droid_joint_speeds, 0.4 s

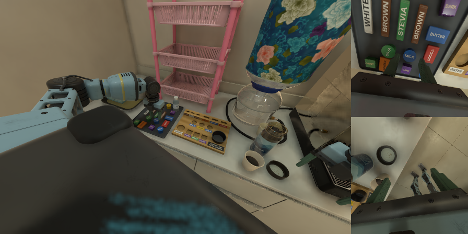R joints 89 43 -77 102 86 -98 92, 450 -216 162, 0 0 -100, -56 -83 0, 100. L joints 81 73 -87 96 84 -80 37, 409 475 60, -1 1 -100, 24 -97 -1, 46. Torso joints 520. Base. Head 39 43. Camera 72 52 549, 57 45 -68, 62 -78 0

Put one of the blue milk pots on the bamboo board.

[0.00, 0.00, 0.00, 0.00, 0.00, 0.00, 0.00, 0.09, -0.12, -0.06, -0.03, -0.07, -0.05, 0.13, 0.00, 0.58, 0.000, 0.000, 0.000, 0.000, 0.00, 0.00]
